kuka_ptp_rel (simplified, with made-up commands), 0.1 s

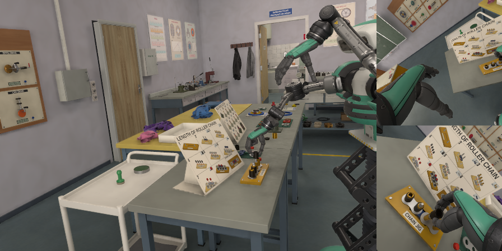R joints 82 38 -95 106 40 -70 79, 518 -70 107, 1 0 -100, 100 1 1, 20, tips 15 29 124, 23 64 125, 6 65 125, -10 43 56, -22 42 51. L joints 97 68 -41 118 87 -110 44, 387 279 487, 0 0 -100, -100 0 0, 96, tips 15 12 123, 21 -106 124, 4 -106 125, -13 -107 122, -28 -104 102. Torso joints 297. Base. Camera 582 1341 584, 18 -96 -22, -98 -17 -9

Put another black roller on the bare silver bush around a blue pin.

R: PTP_REL {A1 -0.24, A2 -0.17, A3 -0.09, A4 -0.29, A5 -0.25, A6 0.18, A7 0.08}
R: GRIP(5.6)
